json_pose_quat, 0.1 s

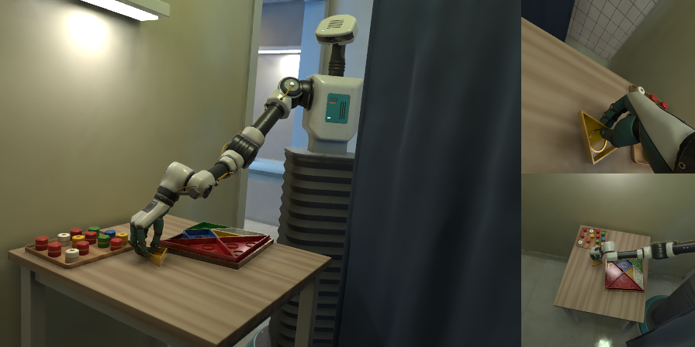R 501 -604 826, -3 3 -100, 66 -75 -4, 3, tips 15 37 124, 24 54 126, 6 56 125, -10 40 66, -21 39 60. Base. Camera 1536 -411 1206, -99 9 -14, 8 99 9
{"arm": {"position": [0.501, -0.604, 0.826], "rotation": [0.019, -0.936, -0.352, 0.007], "gripper": 0.003, "thumb": [0.015, 0.037, 0.124], "index": [0.024, 0.054, 0.126], "middle": [0.006, 0.056, 0.125], "ring": [-0.010, 0.040, 0.066], "little": [-0.021, 0.039, 0.060]}, "base": [0.000, 0.000, 0.000]}

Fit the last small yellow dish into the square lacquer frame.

{"arm": {"gripper": 0.000, "thumb": [0.015, 0.042, 0.124], "index": [0.024, 0.051, 0.126], "middle": [0.006, 0.051, 0.125], "ring": [-0.010, 0.040, 0.065], "little": [-0.021, 0.039, 0.059]}}
